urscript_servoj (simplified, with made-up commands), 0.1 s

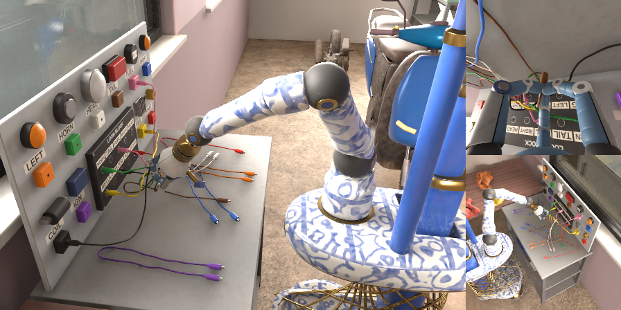R joints -65 36 -64 113 30 21 -48, 593 53 83, 54 -23 -81, 71 65 28, 0, tips 0 -8 134, 5 3 132, -7 6 134. Torso joints 420. Base. Camera 264 972 742, 11 -85 -51, -99 -13 1
servoj([-1.1308, 0.6322, -1.1094, 1.9673, 0.5311, 0.3602, -0.8455])
rq_move(255)
set_thumb([0.000, -0.008, 0.134])
set_index([0.005, 0.003, 0.132])
set_middle([-0.007, 0.006, 0.134])
set_torso([0.420])
set_base([0.000, 0.000, 0.0000])

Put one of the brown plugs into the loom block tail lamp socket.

servoj([-1.2853, 0.8074, -1.3097, 1.9543, 0.6553, 0.4415, -0.4613])
rq_move(242)
set_thumb([0.000, 0.008, 0.121])
set_index([-0.012, -0.006, 0.115])
set_middle([0.013, -0.008, 0.114])
set_base([0.000, 0.000, 0.0001])
